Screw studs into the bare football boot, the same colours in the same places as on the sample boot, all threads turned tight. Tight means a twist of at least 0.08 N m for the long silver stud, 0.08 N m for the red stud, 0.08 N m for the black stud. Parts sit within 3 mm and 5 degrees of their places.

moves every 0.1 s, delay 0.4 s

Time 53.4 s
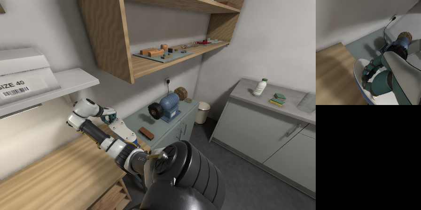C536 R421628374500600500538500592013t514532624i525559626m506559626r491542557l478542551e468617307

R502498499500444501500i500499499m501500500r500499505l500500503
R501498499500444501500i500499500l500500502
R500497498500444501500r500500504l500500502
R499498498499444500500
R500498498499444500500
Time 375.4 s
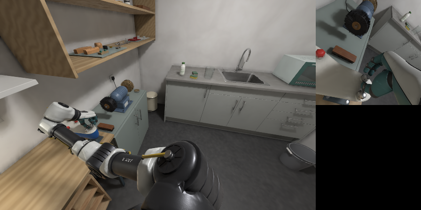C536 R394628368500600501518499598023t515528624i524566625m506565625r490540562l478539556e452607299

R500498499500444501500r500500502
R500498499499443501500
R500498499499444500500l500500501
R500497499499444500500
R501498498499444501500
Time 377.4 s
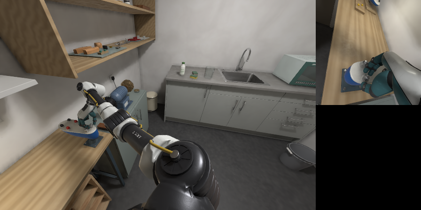C536 R394628367499600499432499427022t515528624i524565625m506565625r490540566l479539559e458583326

R502498498500506500500t500499500i500494500m500495500
R501499498500515500500i500494500m500495500
R501499498500523500500i500499500m500497500
R502499498500528500500t501507499i499497499m500498499
R502498499500532500500t501513497i499496498m499496497r500500497l500500498
R501499499501541500500t502516495i498493497m499494496l501500497
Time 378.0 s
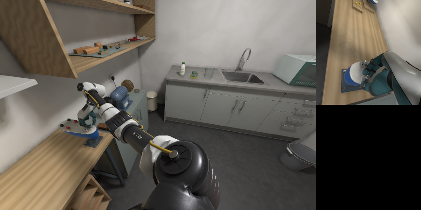C536 R394628367500600499427499432014t515530624i524558626m506559626r490540566l479539559e462589326

R501499499501549500500t501513496m499492496
R500498498500554501500i498492497m500490496r500500497l501501497
R500498499500556500500
R500498499500556500500r499500497l500500498
R501498499501557500500r499500497l500500498
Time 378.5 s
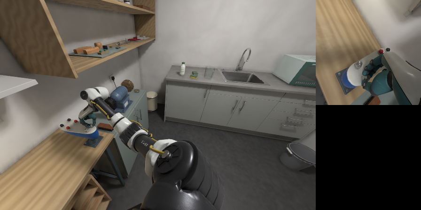C536 R394628367500600500401500485009t515534624i524556625m506560625r491540563l479539557e474608322

R502498499501557499500
R502498499500557499500i499493498r500501497l500501498
R502498499500556499500
R502498498501556499500
R502498498500555498500r500501499l500501499
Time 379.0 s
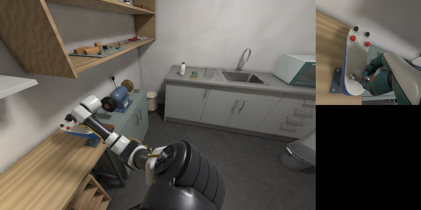C536 R394628367498600500433499574009t514534624i523556625m507560626r490540559l479540554e467617305

R502498498500552499500
R502498498500544499500
R502498498500536499500r500501499
R502498498499530499500
R502498497499526500500
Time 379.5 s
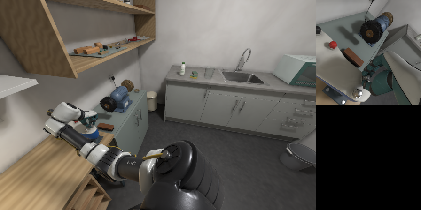C536 R394628367499600501524500597009t515534624i524556626m507559626r490541557l478541552e450604299

R502498497500517500500
hold
hold
Ri498495498
R502498497499498500500t501506498i499497499m499496498
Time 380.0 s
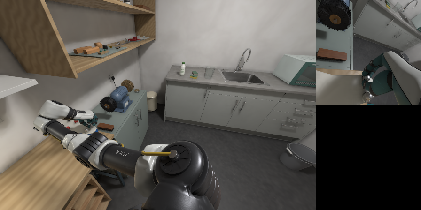C536 R394628367500600501573499569009t515533624i524555625m507559626r490542556l478542551e440586301

R502498497499497500500t500499500i501500500m500501500
R502498497499496500500t500498500i500502500m500503500
R502498497499494500500t499496500i500504500m500505500
R501498498499484500500t499494500i500510500m500506500r500499502l500499501
R501499499499474499500t500496500i500509499m500504499r500499504l501497503
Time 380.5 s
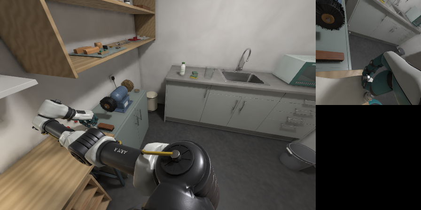C536 R394628367500600502574499567010t515533624i524556626m507559626r490542556l478542551e441586301

R502499499500468499500t500499500i499506499r500497505l501498505
R501498499500462500500i499501500r500499506l500499503
R501499499500453501500m500499500l500500502
R501499499500446501500i500498500r500501503l500500502
R501498498500443500500r500500502
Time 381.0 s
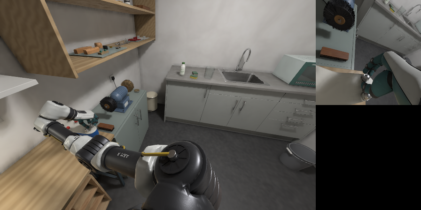C536 R394628367501600500553499585024t515527624i524566625m507566625r490541559l478539553e446599299

R501497499500443500500r500500502
R500498499500444500500l500500502
R500498499500444501500
R500498498500444501500
R501498499499443501500l501500501
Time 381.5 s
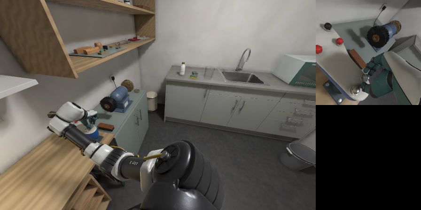C536 R394628367500600501469500595023t515528624i524565625m507565625r490540565l478539557e462615302

R501498499499444500500
R500497499499444500500
R500497498499445500500
R500497498498453501500
R501497499498464501500
